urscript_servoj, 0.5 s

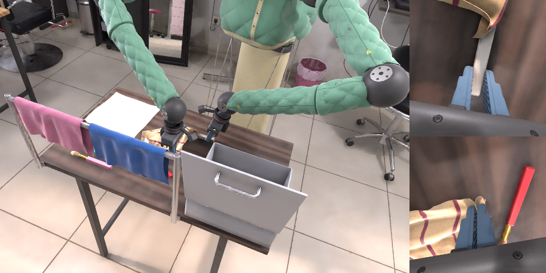R joints 83 15 -115 90 82 -64 -28, 730 83 806, 0 0 -100, 96 28 0, 2. L joints 82 45 -125 122 55 -46 18, 546 127 784, 8 -26 -96, -96 -29 0, 15. Torso joints 779. Camera 1330 587 1653, -62 -38 -69, -60 80 10
servoj([1.4479, 0.2576, -2.0027, 1.5704, 1.4289, -1.1097, -0.4813]) # right
rq_move(250) # right
servoj([1.4348, 0.7800, -2.1807, 2.1370, 0.9533, -0.7972, 0.3066]) # left
rq_move(221) # left
set_torso([0.779])

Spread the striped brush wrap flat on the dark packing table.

servoj([1.4449, 0.2513, -1.9976, 1.5508, 1.4364, -1.1133, -0.4966]) # right
rq_move(255) # right
servoj([1.4362, 0.7760, -2.1822, 2.1357, 0.9569, -0.8038, 0.3071]) # left
rq_move(236) # left
